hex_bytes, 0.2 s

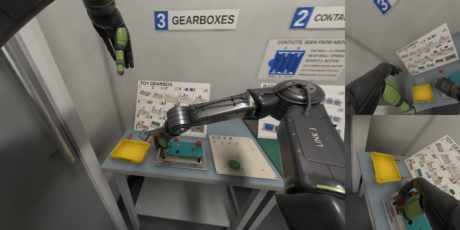R -45 386 383, 2 100 -1, -51 2 86, 32, tips 15 25 124, 24 69 125, 8 76 127, -10 40 66, -22 39 59. L -138 59 390, 0 100 -1, 10 -1 -100, 96, tips 15 12 123, 21 -106 124, 4 -106 125, -13 -107 122, -28 -104 102. Base. Camera 446, 0 50 87, 100 0 0

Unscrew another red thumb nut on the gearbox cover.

80780F7EF7E87FFCF9B2A8008008008008008008047F77F48008008008008008007EF801801800800800000800800800800800800800800800800800800800800800801802803
